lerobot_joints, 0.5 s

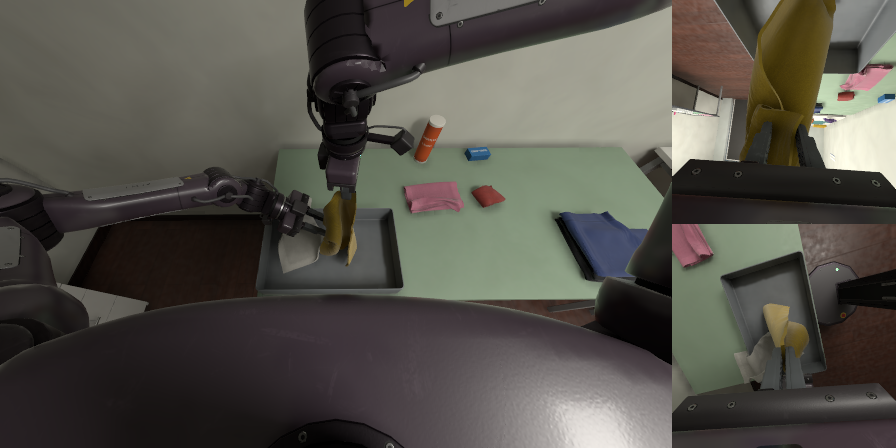R joints 128 13 -111 110 -70 31 104, 396 -21 473, -1 -6 -100, -99 17 0, 4. L joints 70 52 -103 102 -26 31 41, 406 30 296, -15 -85 -50, 98 -18 0, 30. Torso joints 940. Base. Head 0 62. Camera 121 2 852, 47 0 -88, 0 -100 0
{"right_j1.pos": 127.9, "right_j2.pos": 13.3, "right_j3.pos": -111.2, "right_j4.pos": 110.3, "right_j5.pos": -70.0, "right_j6.pos": 31.2, "right_j7.pos": 104.4, "right_grip.pos": 3, "left_j1.pos": 69.8, "left_j2.pos": 52.3, "left_j3.pos": -103.3, "left_j4.pos": 101.7, "left_j5.pos": -26.4, "left_j6.pos": 30.6, "left_j7.pos": 40.9, "left_grip.pos": 27, "t1.pos": 940.2, "forward.pos": 0.0, "left.pos": 0.0, "turn_left.pos": 0.0, "pan.pos": 0.0, "tilt.pos": 62.0}

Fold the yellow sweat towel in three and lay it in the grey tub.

{"right_j1.pos": 127.9, "right_j2.pos": 13.4, "right_j3.pos": -111.2, "right_j4.pos": 110.3, "right_j5.pos": -70.0, "right_j6.pos": 31.2, "right_j7.pos": 104.4, "right_grip.pos": 6, "left_j1.pos": 69.8, "left_j2.pos": 52.3, "left_j3.pos": -103.3, "left_j4.pos": 101.7, "left_j5.pos": -26.4, "left_j6.pos": 30.6, "left_j7.pos": 40.9, "left_grip.pos": 27, "t1.pos": 940.2, "forward.pos": 0.1, "left.pos": 0.0, "turn_left.pos": 0.0, "pan.pos": 0.0, "tilt.pos": 62.0}
